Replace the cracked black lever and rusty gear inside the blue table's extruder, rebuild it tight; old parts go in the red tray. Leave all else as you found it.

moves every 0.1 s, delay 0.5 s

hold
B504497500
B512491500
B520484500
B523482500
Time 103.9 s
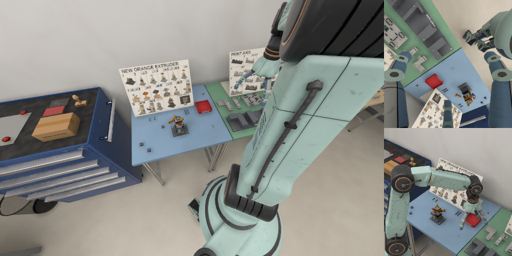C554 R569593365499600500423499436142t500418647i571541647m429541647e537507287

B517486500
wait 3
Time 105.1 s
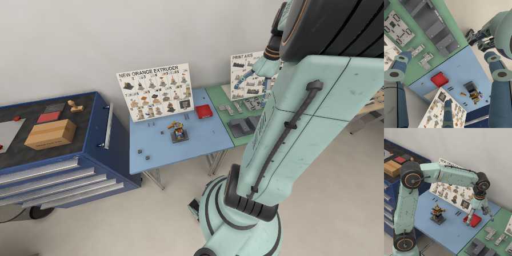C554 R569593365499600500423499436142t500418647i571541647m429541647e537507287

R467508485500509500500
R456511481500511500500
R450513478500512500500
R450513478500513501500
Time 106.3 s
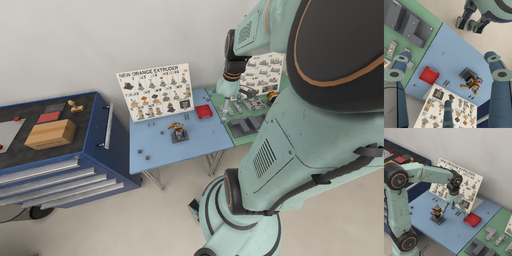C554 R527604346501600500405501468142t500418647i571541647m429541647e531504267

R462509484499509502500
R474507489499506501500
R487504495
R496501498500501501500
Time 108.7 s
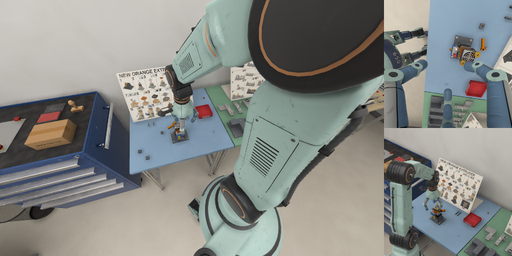C554 R488621339500600500530500595066t500452647i532519647m468519647e526506280

R497506507500545500500t500512500i495497500m505497500
R496506507500545500500t500512500
R496506507501545500500t500510496i484491493m516491493
R496506506501543500500t500504500i499499500m501499500
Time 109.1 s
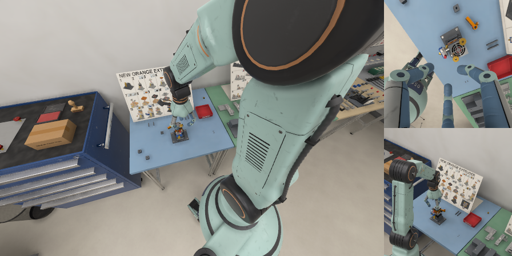C554 R486624342500600500583500556038t500467647i520512647m480512647e524507283

R496506505500539501500t500501500i502501500m498501500
R497507504500528501500
R499507503500516500500
R500505501500508500500
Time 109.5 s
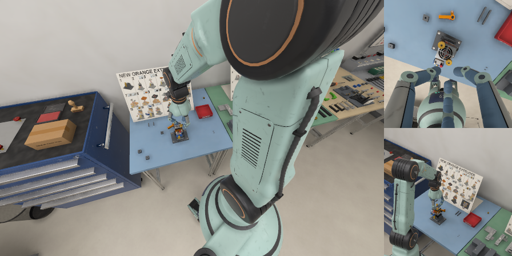C554 R485627345501600500600499491015t500481645i512507645m488507645e521508287

R500502500
R500500500
hold
R500501500
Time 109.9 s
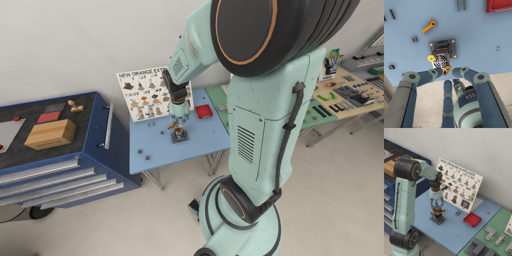C554 R484629346500600500590500456023t500480646i517510646m483510646e519510290

R500505501
R500509501
R500510501
R500509501
R500506500
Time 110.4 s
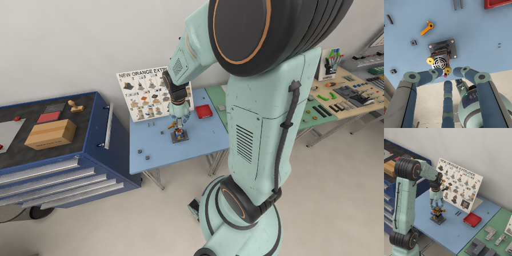C554 R484630346500600500589500455024t500480646i517510646m483510646e519510291

hold
hold
hold
hold
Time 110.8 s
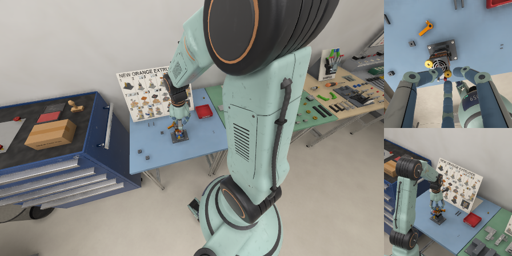C554 R484634347500600500589500455024t500480646i517510646m483510646e518511293

R500501500
hold
R500501500
R500501500
R500501500
R500501500
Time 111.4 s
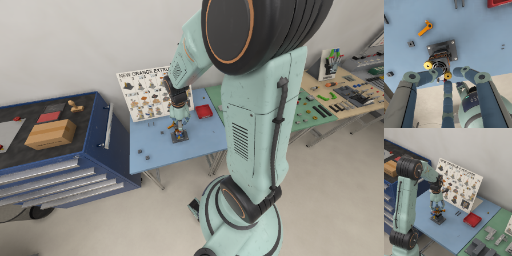C554 R484634347500600500589500455024t500480646i517510646m483510646e517511294

R500501500
R500501500
R500500500
hold
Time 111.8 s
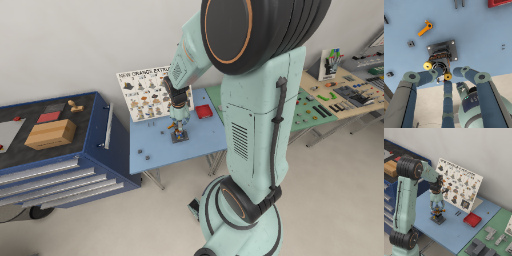C554 R484635347500600500589500455024t500480646i517510646m483510646e517511294

hold
hold
hold
hold
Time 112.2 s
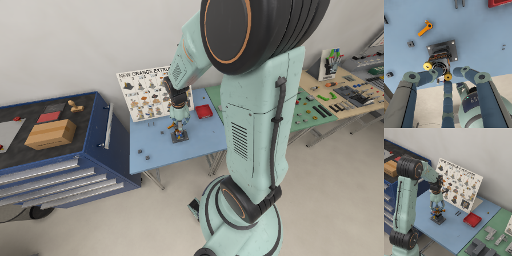C554 R484635347500600500589500455024t500480646i517510646m483510646e517511294

R500499500
R500497500
hold
hold
hold
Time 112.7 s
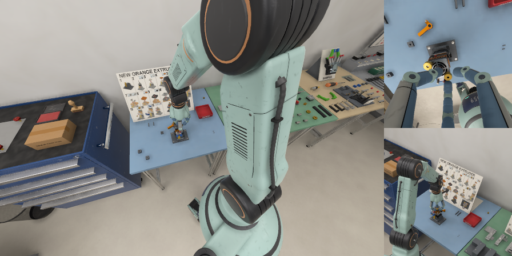C554 R484635347500600500589500455024t500480646i517510646m483510646e517511294

R500501500
R500502500
hold
hold
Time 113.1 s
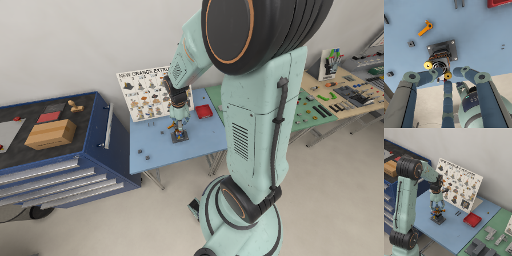C554 R484634347500600500589500455024t500480646i517510646m483510646e517511293

hold
Rt500504500i496498500m504498500
hold
Rt500504500i496498500m504498500
Rt500504500i496497500m504498500
Rt500501500i497498499m503498499
Rt500504498i494496497m507496497
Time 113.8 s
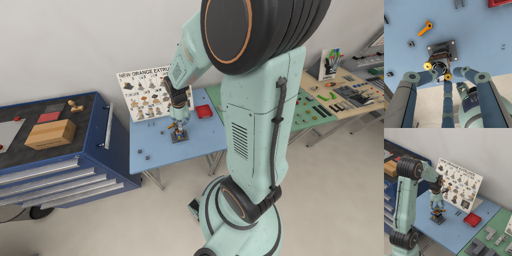C554 R484635347500600500589500455021t500482646i516509646m484509646e517511294

Rt500504498
Rt500503499i496498498m504498498
R500500500500488500500t500503499i496498498m505497498
R500500500500467500500i495498497m505497497
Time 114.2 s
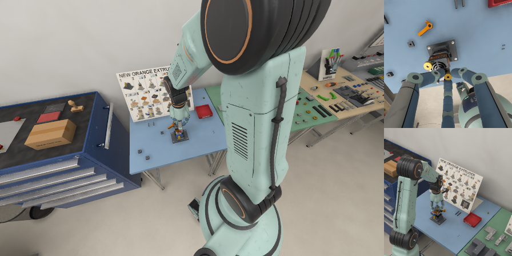C554 R484635347500600500589500455012t500486646i512507646m488507646e517511294

R500500500500453500500
R500500500500449500500t500504498i495496497m507498496
R500500500500448500500i495494497m508498497
R500500500501448500500t500505497i494494496m509498496
R500500500501449500500i494494496
R500500500500449499500
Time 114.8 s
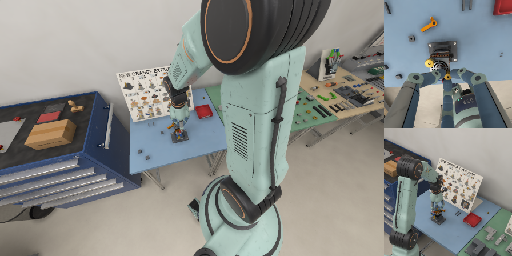C554 R484635347500600500599500486011t500486646i511508646m488506646e517511294

R500500500500449499500
R500500500500448500500
R500500500500448500500
R500500500500448499500
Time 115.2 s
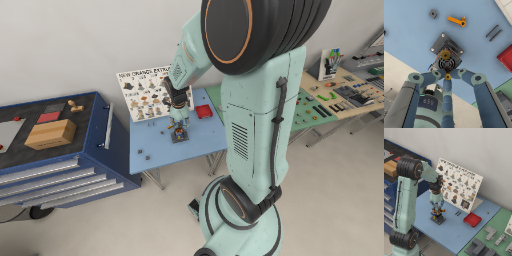C554 R484635347500600500580500560011t500487645i511507646m488506646e517511293

R499500500500448499500
R500500500500448500500
R500500500500449500500
R500500500500448499500i494494496m509499496
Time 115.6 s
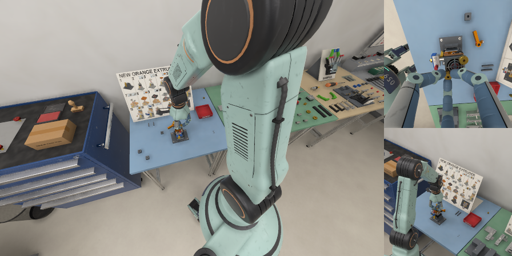C554 R484635347500600500504500600011t500487645i511507645m488506646e517511294

R500500500500448499500
R500500500500448500500
R500500500500448500500
R500500499500449499500
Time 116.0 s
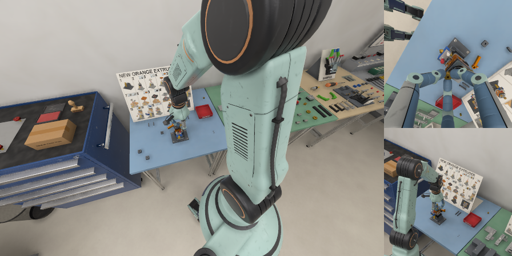C554 R484635347499600500439499580011t500487645i511507645m488506646e517511294

R500500499500448499500
R500500500500448500500
R500500500500448500500
R500500500500449499500
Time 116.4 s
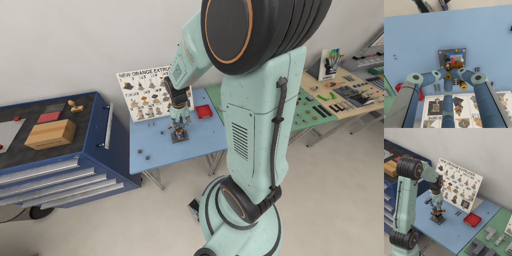C554 R484635347499600500400499504011t500487645i512506646m489507646e517511294

R500500500500448499500
R501500500500448500500
R501500500500448500500i492494496m507497496
R500500500501448500500
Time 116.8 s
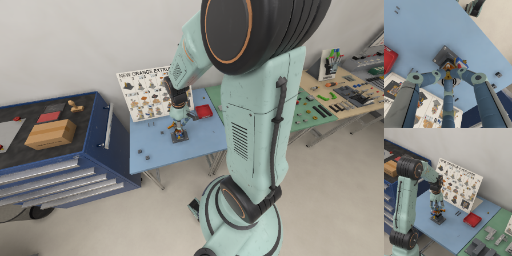C554 R484635347500600500426499432011t500487645i512506645m489507645e517511294

R500500500501460500500
R500500500500481500500
Rt500504499i494496497m506498498
Rt500503499i495496497m504499498
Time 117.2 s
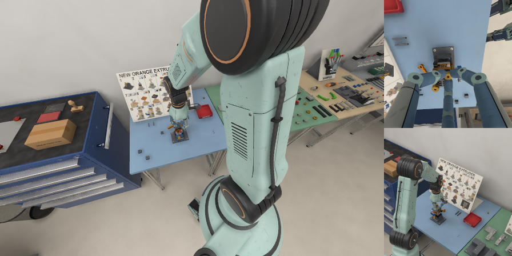C554 R484635347500600499486499401011t500487645i512506645m489507645e517511294

hold
Rt500501499i498498499m502499499
Rt500500499i500499500m501500500
Rt500498500i502501500m498501500
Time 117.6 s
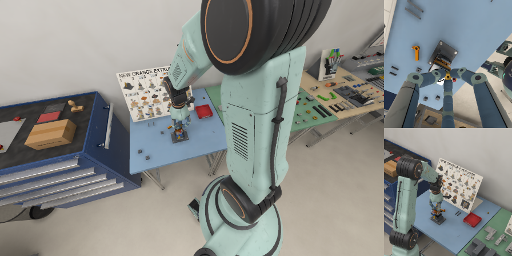C554 R484635347500600500532500405011t500487646i512506646m489507646e517511294

Rt500497500i503501500
Ri502501500
Rt500499500m499501500
R500500500500512500500t500499500i501501500m498501500
R500499500500534500500t500498501i502502501m497502501
R500499500500550500500
R500499500500554500500t500498501
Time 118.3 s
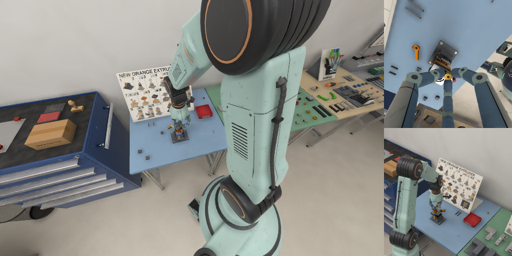C554 R484635347500600500532500405016t500484645i514508646m487508646e517511294

R500499500500555501500
R500499500500554501500
R500499500500555500500
R500499500500555500500m499500500
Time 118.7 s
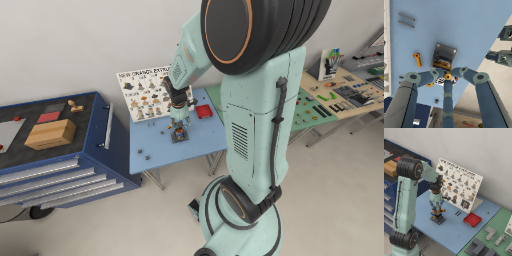C554 R484635347500600500489500401021t500482646i516509646m484509646e517511294

R500499500500554500500
R500500500500555501500
R500500500500555501500
R500500500499554501500
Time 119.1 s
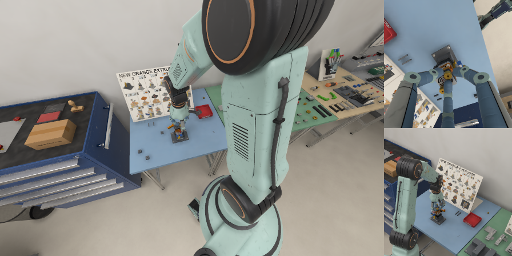C554 R484634347500600500419500442022t500481646i516509647m484509646e517511293

R500500500499555500500
R500500500500554500500
R500500500500555500500
R500500500500555501500
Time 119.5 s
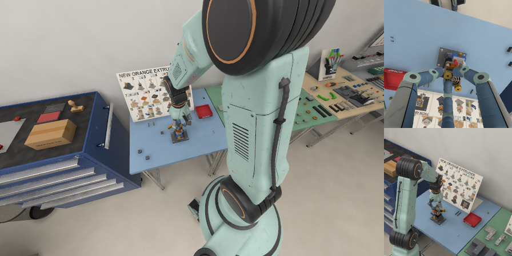C554 R484634347500600500402500520023t500481646i516509647m483509646e518511293

R500500500500555501500
R500500500500555500500
R500500500500554500500
R500500500500555501500
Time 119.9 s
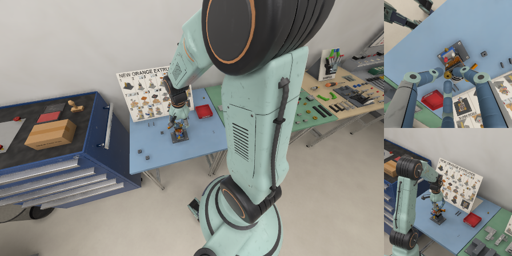C554 R484634347500600500449500586023t500481646i516509647m483509646e518511293

R500500500500555501500
R500500500500555500500
R500500500500555500500
R500500500500554500500
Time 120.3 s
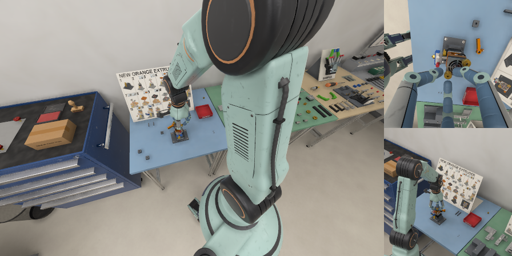C554 R484634347500600500530500596023t500481646i516509647m483509646e518511293

R500500500500554500500
R500500500500555500500
R500500500500555501500
R500500500500555501500
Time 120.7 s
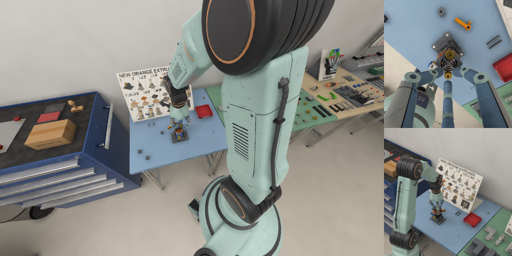C554 R484634347500600500591500542023t500481646i516509647m483509646e518511293

R500501500500543500500
R500502500500520500500
R500502500500505500500
hold
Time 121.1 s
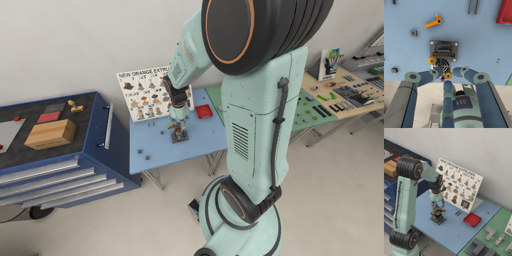C554 R484634347500600500592500461023t500481646i516509647m483509646e518511293

hold
hold
Rt500505500i495497500m504498500
hold
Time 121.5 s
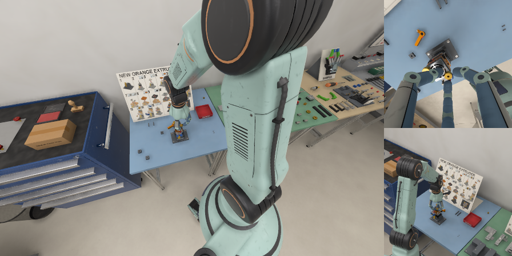C554 R484635347500600500570500429023t500481646i516509647m483509646e517511294

Rt500505500m504498500
Rt500501500i499499499
Rt500503498i495497497m504498498
hold
R500500500500488500500t500503499i495497498
R500500500500466499500t500504499i494497498m504498498
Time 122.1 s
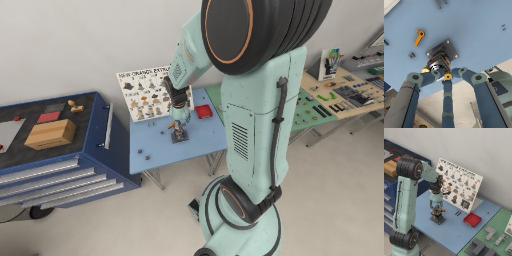C554 R484635347500600500571500429015t500485647i513507647m486508647e517511294

R500500500500450499500m505498498
R500500500500446500500t500505498i493495497m506498497
R500500500500445500500t500506498i493494496m507497497
R500500500500445500500t500506497i492493495m508497496
R500500499500446500500t500507497m509497496
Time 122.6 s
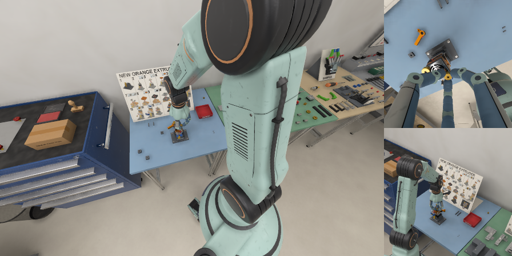C554 R484635347500600500580500440012t500486646i512507646m488507646e517511294

R500500500500446500500
R500500500500445500500
R500500500500444500500
R500500500500446499500
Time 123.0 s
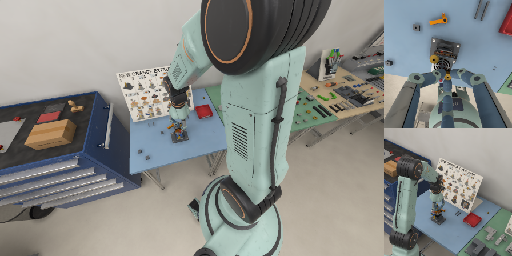C554 R484635347500600500598500518011t500487646i511507647m488506646e517511294

R500500500500445499500
R500500500500445500500
R501500500500445500500
R500500500500445500500
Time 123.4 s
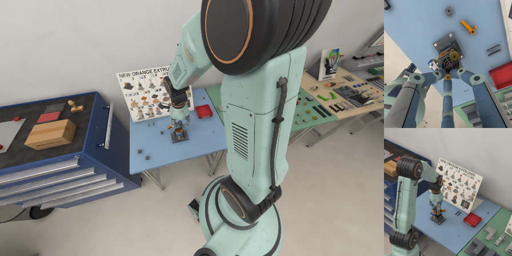C554 R484635347500600500553500585010t500487646i511507646m488506646e517511294

R500500500500446499500
R500500501500444499500
R500500501500444500500
R500500500500446500500
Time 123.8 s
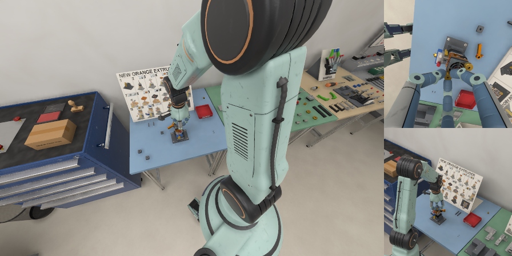C554 R484635347500600500473500596010t500487646i511506646m488506646e517511293

R500500500500446500500
R499500500500446499500
R499500500501445499500
R500500500500445500500
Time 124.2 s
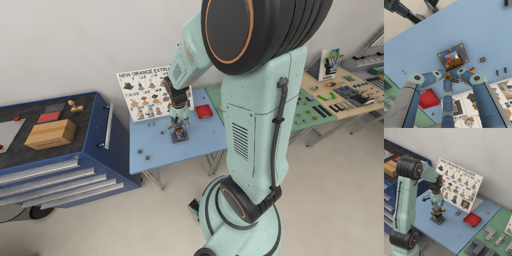C554 R484635347500600500406500535010t500487646i511506646m488506646e517511294

R500500500500444500500
R500500500500445500500
R500500500500445500500
R500500500500446499500
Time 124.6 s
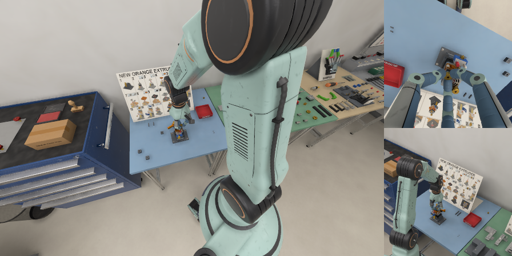C554 R484635347500600500407500465010t500487646i511506646m488506646e517511294

R500500500501446499500
R500500500500457500500
R500500500500479500500
hold
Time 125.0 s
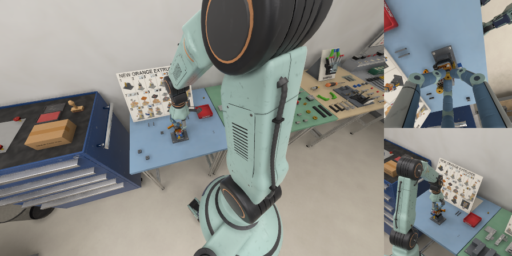C554 R484635347500600500464499407010t500487646i511506646m488506646e517511294

Rt500505497i495496497m506499497
hold
Rt500502499i497498499m503499499
Rt500500501i499500500m500499500
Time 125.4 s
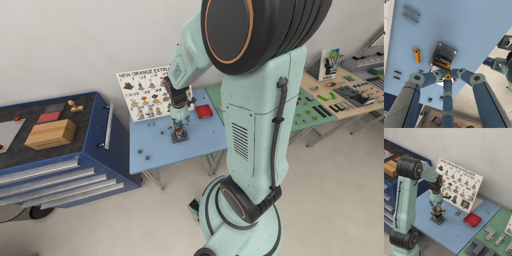C554 R484635347500600500532500405010t500487646i511506646m488506646e517511294

Rt500498500i502501500m498501500
Rt500496500i503502500m497502500
Ri504502500m497502500
Rt500497500i504502500
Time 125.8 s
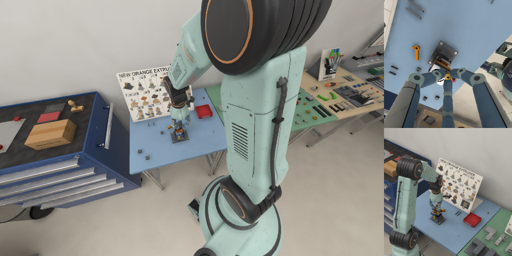C554 R484635347500600500533500405011t500487646i511506646m488507646e517511294

Rt500498500
hold
R500500500500512500500t500499500m499501500
R500500500500534501500
R500499500500550501500
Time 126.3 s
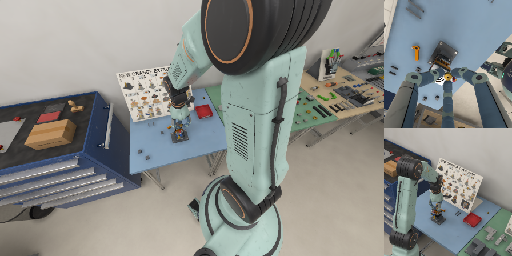C554 R484635347500600500532500405019t500482646i515509647m485509646e517511294

R500499500500555500500
R500499500500555500500
R500499500500554500500
R500499500500555501500
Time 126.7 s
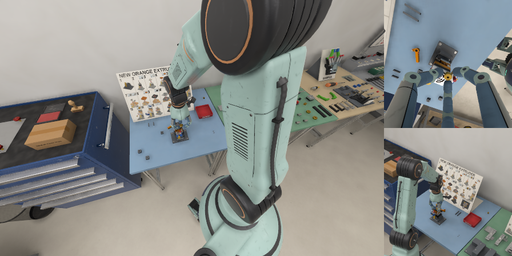C554 R484635347500600500509500400022t500481646i517510647m484509646e517511294

R500500500500554501500
R500500500499554500500
R500500500499554500500
R500500500500555501500
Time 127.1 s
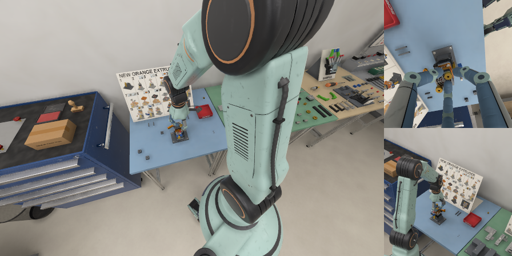C554 R484634347500600500432500426023t500481646i517510647m483510646e518511293

R500500500500555501500
R500500500500555500500
R500500500500554500500
R500500500500555501500
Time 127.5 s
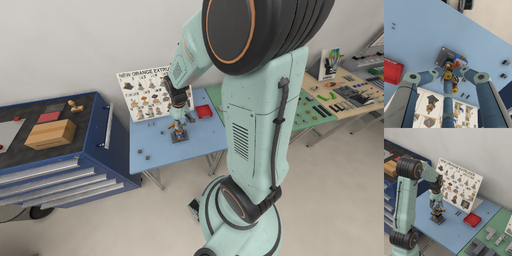C554 R484634347500600500401500510023t500481646i517510647m483510646e518511293

R500500500500555501500
R500500500500555500500
R500500500500554500500
R500500500500555501500
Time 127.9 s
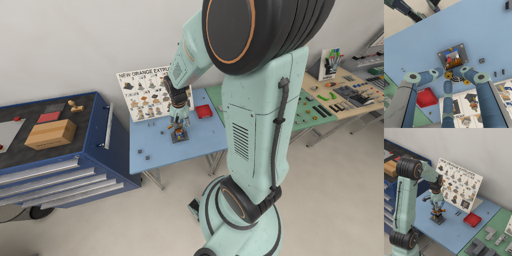C554 R484634347500600500440500580023t500481646i517510647m483510646e518511293

R500500500500555501500
R500500500500554500500
R500500500500554500500
R500500500500555501500
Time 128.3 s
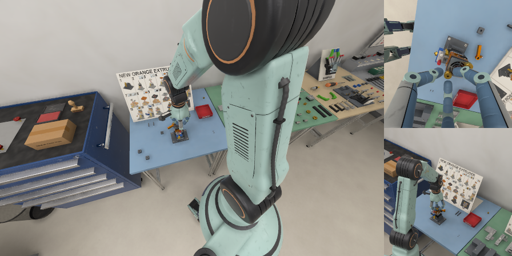C554 R484634347500600500509500600023t500481646i517510647m483510646e518511293

R500500500500555501500
R500500500500555500500
R500500500500554500500
R500500500500555500500
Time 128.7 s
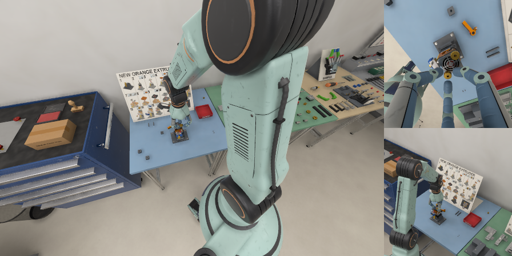C554 R484634347500600500586500552023t500481646i517510647m483510646e518511293

R500500500500555500500
R500500500500543500500
R500501500500520500500
R500502500
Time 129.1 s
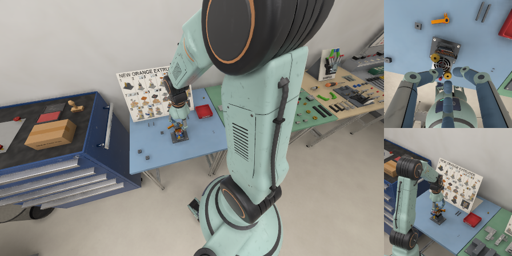C554 R484634347500600500596500471023t500481646i517510647m483510646e518511293

hold
hold
hold
Rt500504501i495497500m503498501
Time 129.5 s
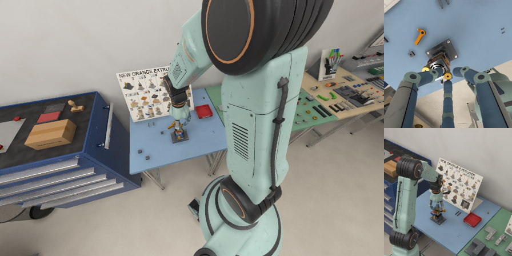C554 R484634347500600500571499429023t500481646i517510647m483510646e517511294

Rt500504501
Rt500505500m504498500
Rt500502499i498499499m502499499
Rt500505498i494497497m506497497
Rt500506497i492496496m507496496
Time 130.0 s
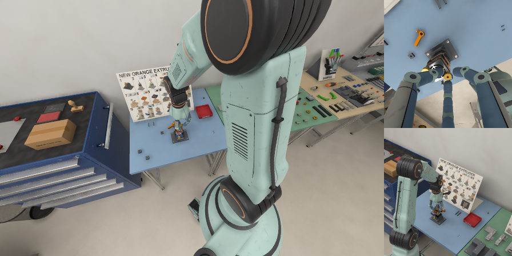C554 R484635347501600500571499429020t500483647i515509647m484509647e517511294

R500500500500488500500t500504498i495497498m504497498
R500500500500466500500t500504498m504497498
R500500500500450500500t500505498i495496497m505497498
R500500499500445500500i494495496m507497497
R500500499500446500500t500506498i493495496m508497497
